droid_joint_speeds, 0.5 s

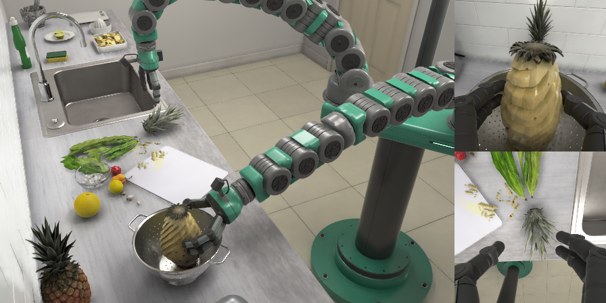R joints 66 18 -13 6 14 33 82, 533 -724 979, -1 1 -100, -58 -81 0, 74, tips 0 -46 145, 12 45 147, -12 45 146. L joints -29 28 -1 5 -5 1 96, 965 -326 934, 82 -49 -30, -51 -86 0, 74, tips 0 48 145, 12 -41 147, -12 -46 146. Camera 1517 99 1645, -71 -40 -58, -48 87 -1

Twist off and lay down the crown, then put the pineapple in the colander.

[0.00, 0.00, 0.00, 0.00, 0.00, 0.00, 0.00, 0.42, 0.000, 0.000, 0.000, 0.000, 0.000, 0.000, 0.000, 0.000, 0.000, 0.00, 0.00, 0.00, 0.00, 0.00, 0.00, 0.00, 0.20, 0.000, 0.038, 0.000, 0.000, -0.047, -0.002, 0.000, -0.038, 0.000]
